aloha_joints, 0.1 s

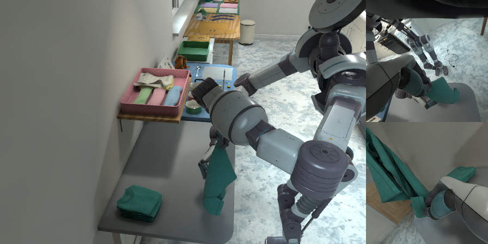R joints 59 28 -84 104 59 -19 58, 472 249 889, -44 74 -50, 85 52 1, 0, tips 21 46 154, 30 65 156, 5 62 155. L joints 104 72 -87 122 119 -94 -100, 456 307 1139, 19 3 -98, 86 48 18, 0, tips 19 -51 153, 30 -58 153, 3 -64 156. Torso joints 537. Base. Camera 456 1285 1892, 13 -82 -56, -99 -15 -1
[1.821, 1.250, -1.511, 2.126, 2.081, -1.647, -1.747, 0.00, 0.019, -0.051, 0.153, 0.030, -0.058, 0.153, 0.003, -0.064, 0.156, 1.035, 0.483, -1.461, 1.819, 1.033, -0.328, 1.017, 0.00, 0.021, 0.046, 0.154, 0.030, 0.065, 0.156, 0.005, 0.062, 0.155, 0.537, 0.000, 0.000, 0.000]

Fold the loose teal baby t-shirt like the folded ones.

[1.822, 1.251, -1.511, 2.126, 2.081, -1.647, -1.748, 0.00, 0.025, -0.082, 0.139, 0.028, -0.040, 0.145, 0.007, -0.050, 0.149, 1.035, 0.483, -1.461, 1.819, 1.033, -0.328, 1.018, 0.00, 0.022, 0.058, 0.150, 0.029, 0.056, 0.152, 0.006, 0.058, 0.153, 0.537, 0.000, 0.000, 0.000]
